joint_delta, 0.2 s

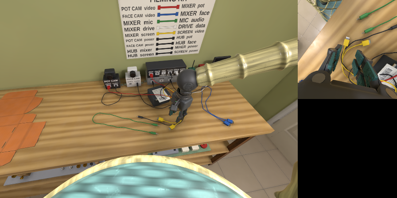R joints 126 42 49 136 -79 -60 -46, 501 -126 102, -2 2 -100, 79 62 0, 42. Torso joints 689. Base. Head 3 48. Camera 129 3 636, 67 3 -75, 5 -100 0

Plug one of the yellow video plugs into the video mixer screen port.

R497499500501494499505500 B500500500
